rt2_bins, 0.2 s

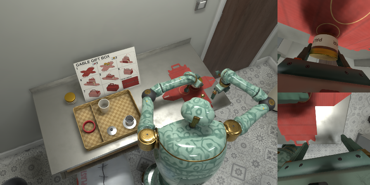R 436 -309 96, 0 -1 -100, 49 -87 0, 110. L 570 -202 60, 34 -55 -76, 85 53 0, 73. Base. Camera -363 375 1561, 51 -8 -86, -12 -99 2

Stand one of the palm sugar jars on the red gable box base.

0 128 128 128 128 128 128 0 128 128 126 128 128 128 111 128 128 128
